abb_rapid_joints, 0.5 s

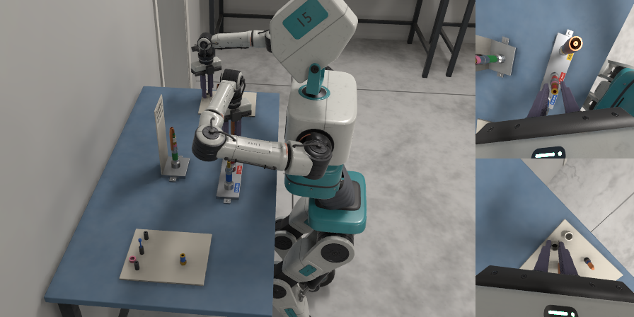R joints 101 54 -112 58 -78 82 -128, 545 -488 866, 0 0 -100, -76 -65 0, 20. L joints 102 15 -82 109 -75 97 -142, 338 5 977, 0 0 -100, -84 -54 0, 30. Torso joints 305. Base. Camera 78 1370 2008, 13 -77 -62, -98 -18 1
T_ROB_R: MoveAbsJ [100.8,53.6,-111.8,57.9,-77.7,82.5,-128.0], vmax, fine, tool0;
T_ROB_R: g_MoveTo 19.6;
T_ROB_L: MoveAbsJ [101.7,15.2,-81.6,109.0,-75.4,96.8,-141.8], vmax, fine, tool0;
T_ROB_L: g_MoveTo 29.9;
Set_torso [305.2];
Set_base [0.0,0.0,0.0];

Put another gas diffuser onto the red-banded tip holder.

T_ROB_R: MoveAbsJ [111.8,55.0,-109.3,66.8,-78.4,93.8,-120.1], vmax, fine, tool0;
T_ROB_R: g_MoveTo 9.8;
T_ROB_L: MoveAbsJ [110.7,18.7,-79.9,104.9,-66.3,100.2,-133.5], vmax, fine, tool0;
T_ROB_L: g_MoveTo 23.9;
Set_torso [304.0];
Set_base [0.2,0.0,0.0];
